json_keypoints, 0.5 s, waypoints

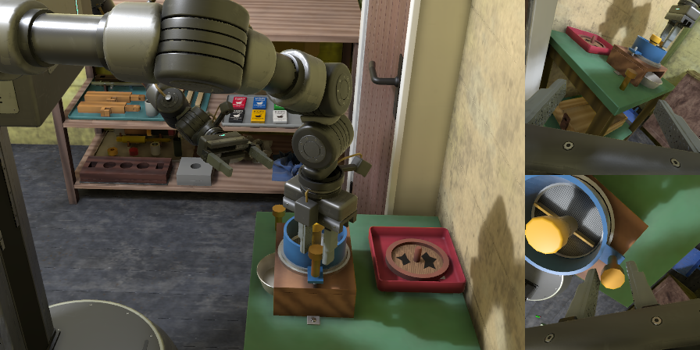R 581 -242 135, 0 0 -100, 78 -63 0, 35. L 444 145 61, 67 -74 -9, -71 -67 22, 110. Camera 525 -1077 793, -3 85 -52, 100 4 0
{"right": {"points": [580.5, -241.3, 255.0, 559.4, -224.4, 134.9, 602.1, -258.6, 135.1]}, "left": {"points": [363.8, 234.1, 72.0, 397.4, 101.9, 75.1, 490.0, 188.6, 46.7]}}

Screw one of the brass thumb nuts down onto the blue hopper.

{"right": {"points": [580.8, -242.1, 255.4, 554.1, -248.8, 135.4, 607.2, -235.8, 135.3]}, "left": {"points": [363.7, 234.1, 72.6, 397.3, 101.9, 75.7, 489.8, 188.6, 47.3]}}
